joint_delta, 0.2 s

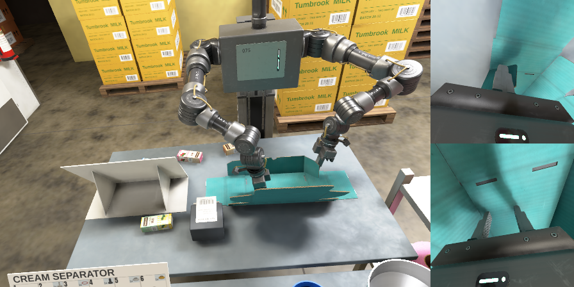R joints 82 8 -108 76 -59 2 68, 551 -36 796, 0 21 -98, -100 0 0, 49. L joints 84 42 -107 117 -55 -16 67, 459 202 828, 13 -26 -96, 99 -1 14, 0. Torso joints 731. Base. Camera 1298 -145 1685, -77 -7 -63, -1 100 -9

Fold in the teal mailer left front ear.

R490498496493509498493501 L512440515441470568530500
